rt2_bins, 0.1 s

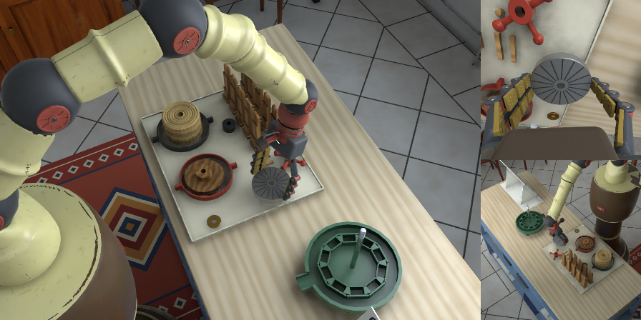R 605 -95 67, -28 0 -96, -1 -100 0, 100. Base. Camera 127 -645 1163, 34 48 -81, 78 -62 -5

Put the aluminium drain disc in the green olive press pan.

0 130 115 141 128 128 127 77 128 128 128
